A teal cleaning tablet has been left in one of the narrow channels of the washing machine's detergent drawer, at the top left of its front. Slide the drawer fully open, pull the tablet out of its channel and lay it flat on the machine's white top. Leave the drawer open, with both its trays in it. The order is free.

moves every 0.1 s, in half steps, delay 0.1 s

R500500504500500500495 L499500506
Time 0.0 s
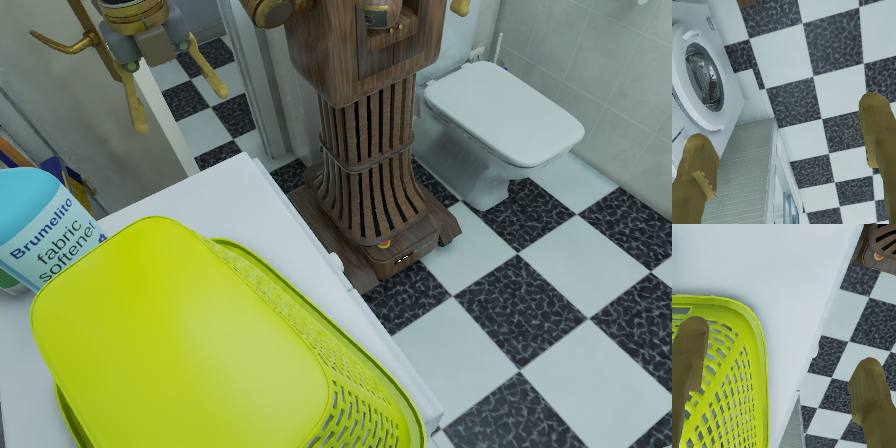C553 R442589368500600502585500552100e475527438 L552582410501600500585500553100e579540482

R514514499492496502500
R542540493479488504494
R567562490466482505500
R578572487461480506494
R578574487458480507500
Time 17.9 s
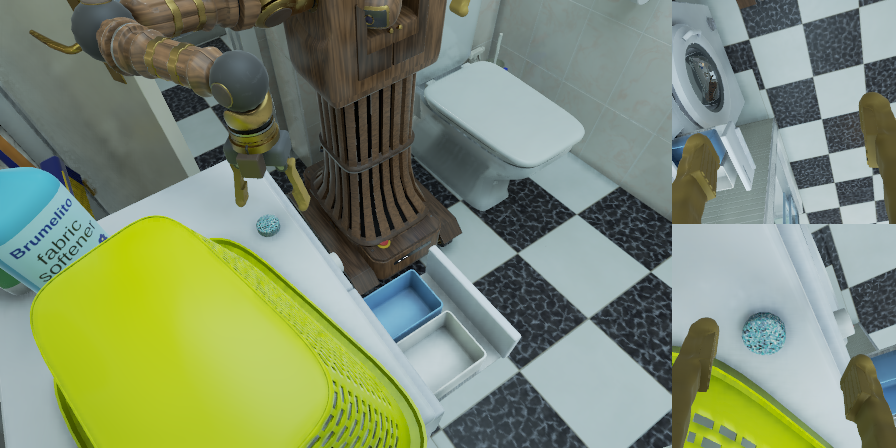C553 R466630362499600493599500485097e403580414 L552582410500600500585500552100e579540482

R552446537
R525472520
hold
hold
hold
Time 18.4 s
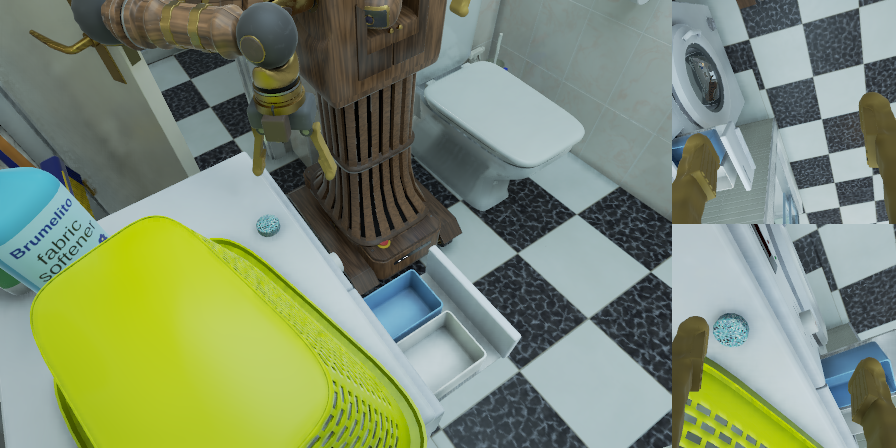C553 R475622367499600493599500485100e409572412 L551582410500600500585500552100e579540482

hold
hold
hold
R497498505
hold
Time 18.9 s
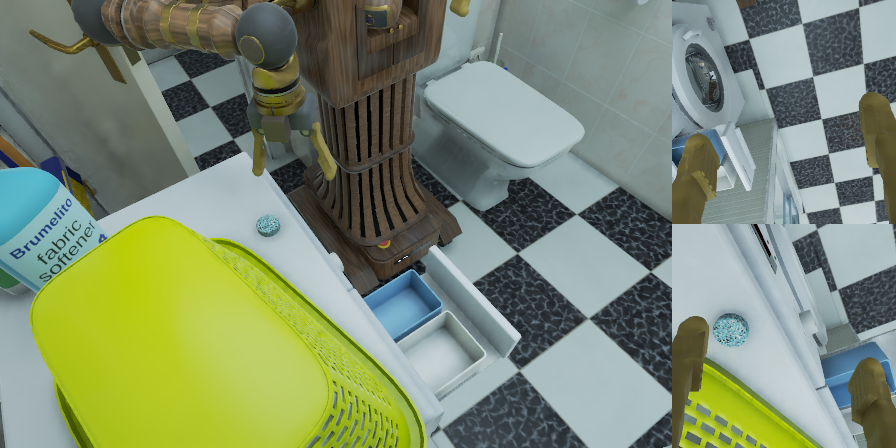C553 R475622367499600493599500485100e409572412 L552582410500600500585500552100e579540482

hold
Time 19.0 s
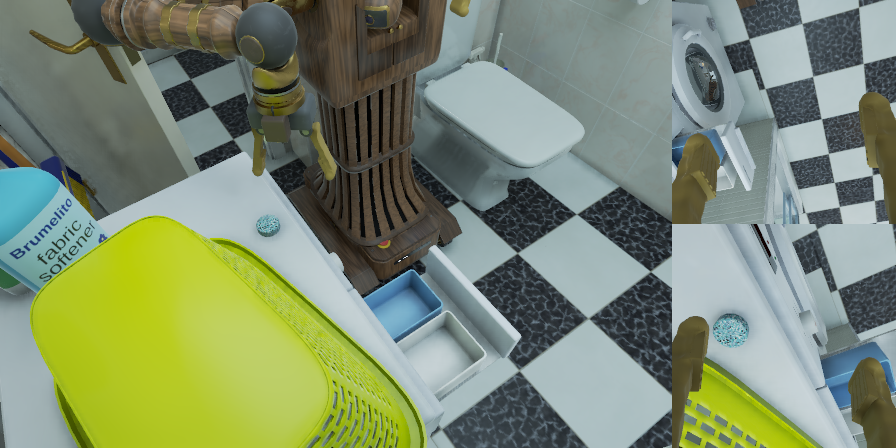C553 R475622367499600493599500485100e409572412 L552582410500600500585500553100e579540482

hold
hold
hold
hold
hold
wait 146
done
